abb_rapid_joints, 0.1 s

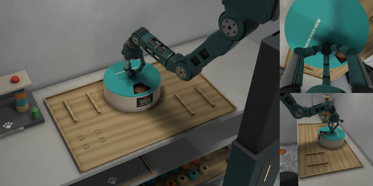R joints -6 26 77 -9 -64 -164, 593 41 154, 0 3 -100, -99 15 0, 28, tips 0 -23 152, 20 11 152, -20 11 152. Torso joints 798. Base. Camera -566 960 1333, 57 -48 -67, -64 -77 0
MoveAbsJ [-5.8,26.1,76.6,-9.1,-63.9,-163.5], vmax, fine, tool0;
g_MoveTo 28.5;
Set_thumb [0.0,-22.5,151.6];
Set_index [19.5,11.3,151.7];
Set_middle [-19.5,11.3,152.3];
Set_torso [798.3];
Set_base [0.0,0.0,0.0];

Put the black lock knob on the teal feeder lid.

MoveAbsJ [-7.7,27.3,74.3,-18.9,-66.8,-147.2], vmax, fine, tool0;
g_MoveTo 13.0;
Set_thumb [0.0,-13.1,147.5];
Set_index [8.4,4.2,146.6];
Set_middle [-7.3,1.1,146.0];
Set_base [-0.1,0.0,0.0];
